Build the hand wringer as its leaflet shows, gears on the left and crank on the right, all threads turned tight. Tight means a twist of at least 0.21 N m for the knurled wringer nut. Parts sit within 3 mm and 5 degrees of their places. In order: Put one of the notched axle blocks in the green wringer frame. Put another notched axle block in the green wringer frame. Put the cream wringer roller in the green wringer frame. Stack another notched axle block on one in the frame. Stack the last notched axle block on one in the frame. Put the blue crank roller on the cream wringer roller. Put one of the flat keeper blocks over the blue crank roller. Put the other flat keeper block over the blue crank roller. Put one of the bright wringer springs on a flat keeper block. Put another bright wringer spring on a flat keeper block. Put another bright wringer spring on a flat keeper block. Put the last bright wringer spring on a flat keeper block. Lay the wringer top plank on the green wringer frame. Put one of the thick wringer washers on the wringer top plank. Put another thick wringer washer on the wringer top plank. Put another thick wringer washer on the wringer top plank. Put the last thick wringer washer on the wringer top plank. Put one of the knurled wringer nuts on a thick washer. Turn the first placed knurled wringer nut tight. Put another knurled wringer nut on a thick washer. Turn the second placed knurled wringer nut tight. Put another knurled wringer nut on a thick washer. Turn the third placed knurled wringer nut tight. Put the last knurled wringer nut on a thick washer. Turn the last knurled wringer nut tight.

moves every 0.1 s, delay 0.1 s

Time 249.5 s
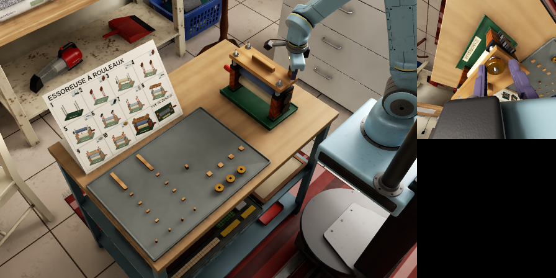C551 R573743521500600500506500400036e619631491

R493500497500446500500e502502511
R493500495500445500500e503502511
R495500494500445500500
R496500492500445499500
R498501492500445499500
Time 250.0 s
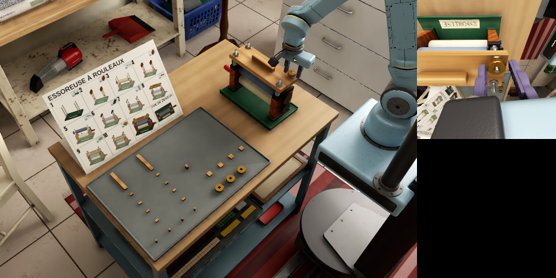C551 R569743519500600500587500451036e620631496

R499501492500444500500
R501500492500444500500
R503500492500446500500
R504500493500445500500
R506500494500446500500
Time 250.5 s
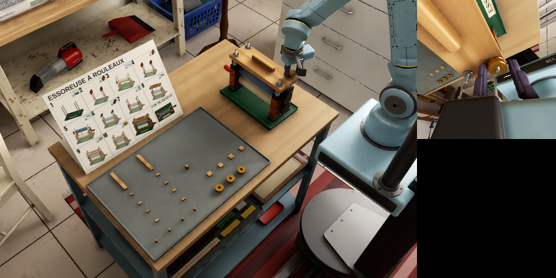C551 R569743515500600500586500551036e622631499

R507500495500445500500
R508501497500445500500e509500510
R508500499500445500500e510500511
R508500500500446500500e510500510
R508500501500446500500
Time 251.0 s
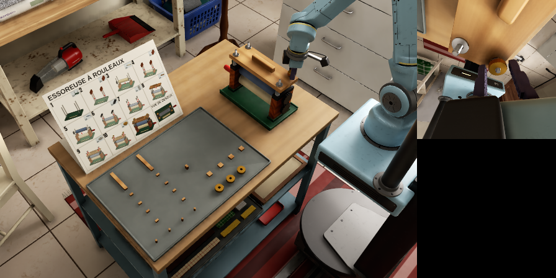C551 R573743513500600500500500600036e627631503

R506501504500451500500
R503501505500465500500
R501500504500479500464
R500500502500491500500
hold
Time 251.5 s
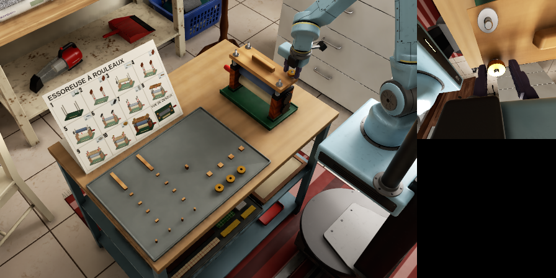C551 R576743514500600500431500572034e630632508

hold
R501500499
hold
R500500498500509500500
R498500497500530500500
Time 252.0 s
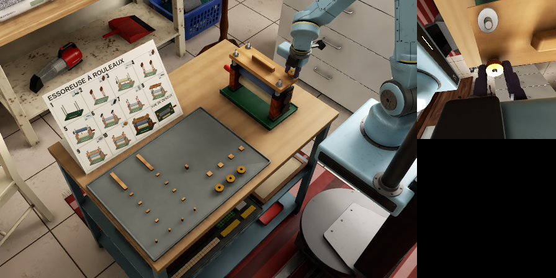C551 R575743515500600500429500571026e630632509

R496500497500548500500
R495500497500555500500
R495500498500557500500
R495499499500556500500
R495499501500556500500
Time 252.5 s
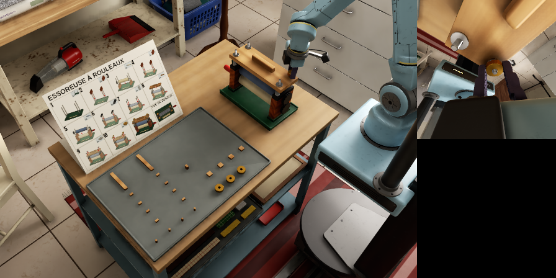C551 R573743514500600500503500600026e626631503

R496499502500556500500
R496499503500555500500
R497499503500557500500
R498499504500557500500
R499499504500557500500
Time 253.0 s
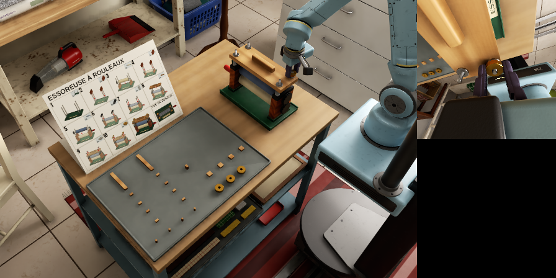C551 R570743516500600500587500549026e622631499

R500499504500554500500
R501499503500545500500e499500497
R501499502500534500500
R501499500500518500500
hold
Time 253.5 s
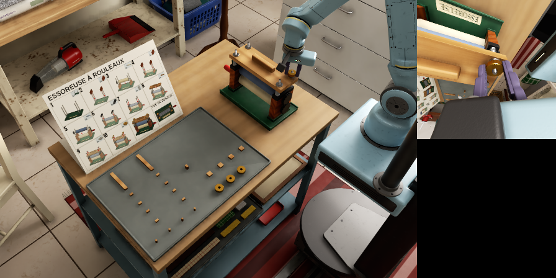C551 R570743519500600500594500465026e620631497

hold
R500499499500510500500
R501499500500520500500
R502499501500530500500
R503499501500536500500
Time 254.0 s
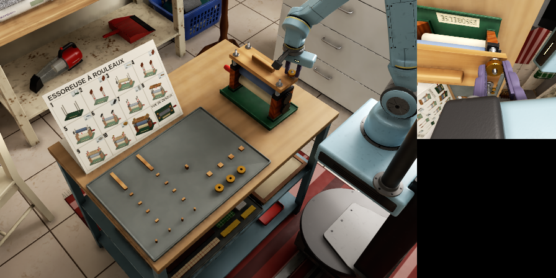C551 R571743519500600500586500449026e620631496

R502498501500533500500
R502498500500524500500
R501498499500514500500
hold
hold
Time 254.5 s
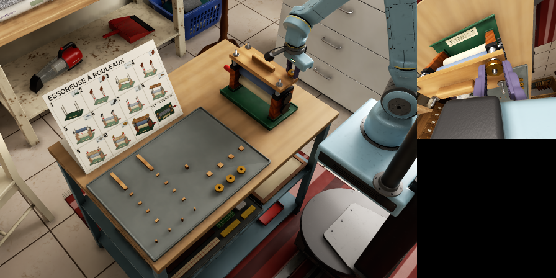C551 R572743520501600500554500416026e619631494

R501498499500511500500
R502498500500520500500
R502498500500523500500
R502498500500522501500
R501498499500514501500
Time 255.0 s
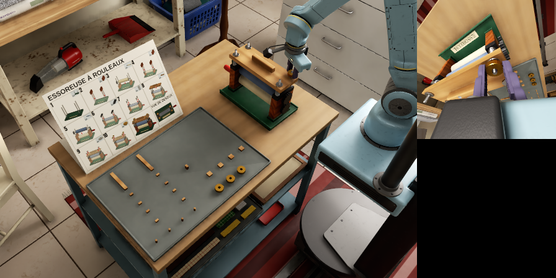C551 R572743520501600500534500406026e619631493

hold
hold
R500498499500503500512
hold
hold
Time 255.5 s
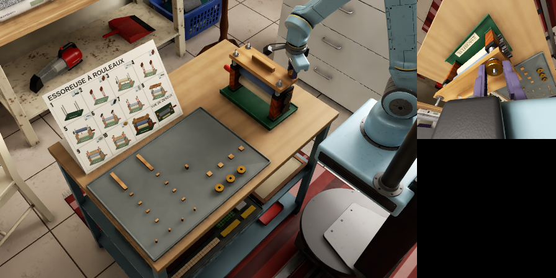C551 R573743521500600501524501403027e619631492

hold
hold
R500499500
R500497501
R499486501499500500500
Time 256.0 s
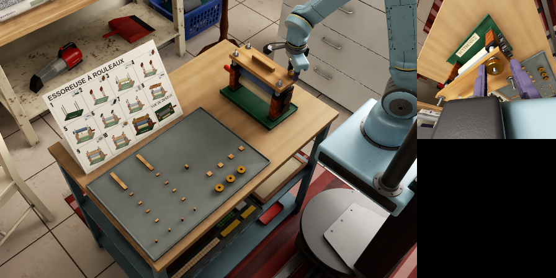C551 R573743521500600501522501402038e619631492

R499475499499499500500
R497468494500494500500
R493467487500488500500
R487478479500481500500
R483492472500474500500
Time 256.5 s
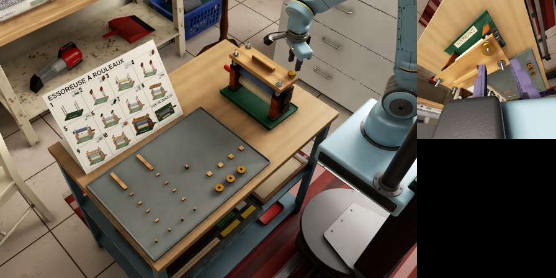C551 R570729517500600500535500406038e627628488

R480508467500469499500
R478518463500465500500
R477524461500463500500
R477526460500463500500
R477526460500463500500
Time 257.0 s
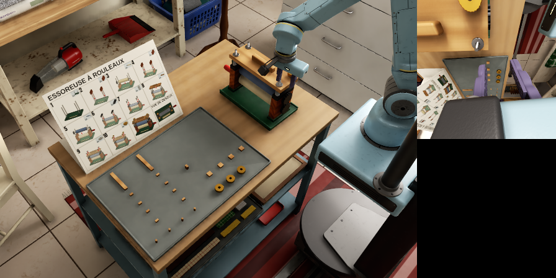C551 R559736498501600500584500445038e620630486

R477526460500463500500
R477526461500464500500
R477527460499463500500
R477527460499463500500e465520500
R478527461500464500500
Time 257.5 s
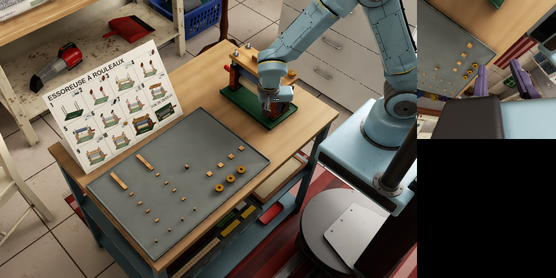C551 R546751476501600500599499513038e601638485

R477526462500464501500
R477527460500463501500
R478528462500465500500
R479530464500466500500
R481533468500470500500
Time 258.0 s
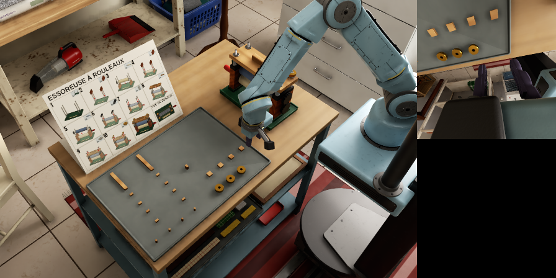C551 R533766455501600500568499573038e582651481

R484535473499475500500
R490529483499484501500
R495521492500492501500
R499512497
R500506500
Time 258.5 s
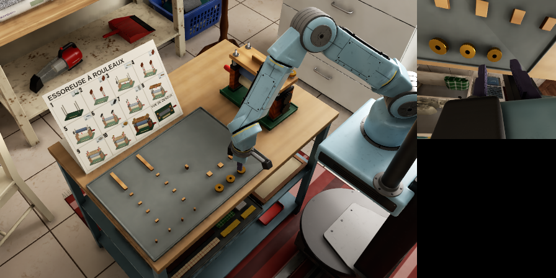C551 R527781444500600500540500592038e569666475

R500502501
R500501500
hold
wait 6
R500501500
hold
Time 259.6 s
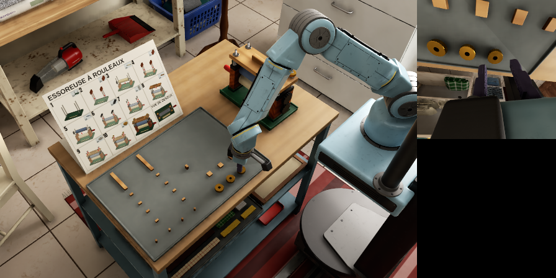C551 R527782444500600500540500591038e568667474

hold
hold
R500509500
R499518500
R500519500
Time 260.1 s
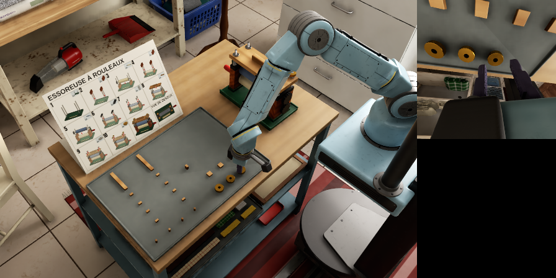C551 R527785444500600500540500592038e568668474

R501514501
R501508502
R500505502e497504504
hold
hold
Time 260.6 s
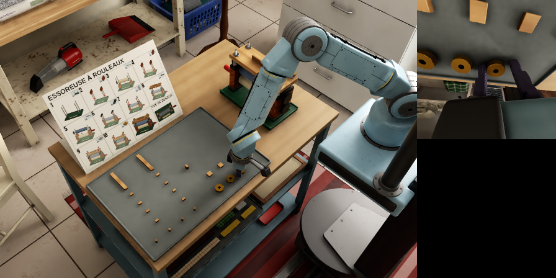C551 R528790445500600500540500591038e565672473

hold
R500500500500500500462
R500500500
hold
hold
hold
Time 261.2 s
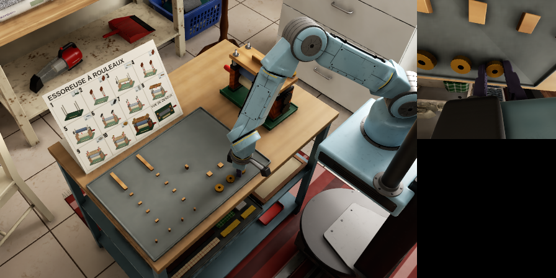C551 R528791445500600500540500591026e565673474

hold
hold
hold
R502489503500496500500
R504477507500490500500
R510468516500478500500
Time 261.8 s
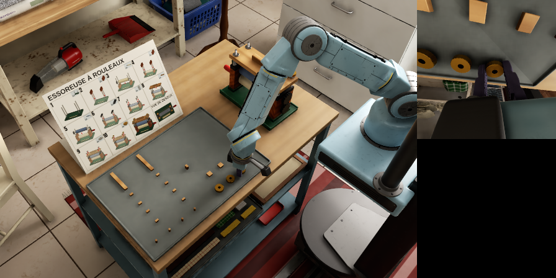C551 R528789445500600500538500592026e565671475

R514465524500466500500
R517465529500459500500
R519467531500456500500
R519471531500457499500
R518472531500457499500
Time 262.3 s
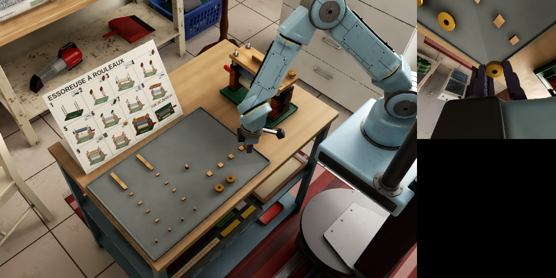C551 R535771458500600500476500597026e577658491

R517473529500458500500
R517473528500459500500
R517474528500460500500e531488531
R517475529500460500500
R516476528500461499500
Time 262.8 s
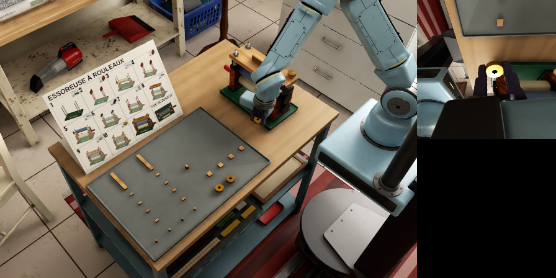C551 R545755474500600500414500551026e594649508

R516476526500462499500
R516476526500463500500
R516476526500462500500
R516476526500462499500
R516477527499462499500e533499524
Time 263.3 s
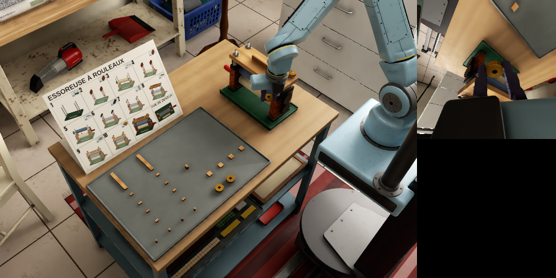C551 R554742489500600501402500482026e612643519

R516478527499461499500e532510536
R516481528500461500500e530517541
R515487527500463500500e527515533
R513495522500468500500e520510521
R509505514500478499500
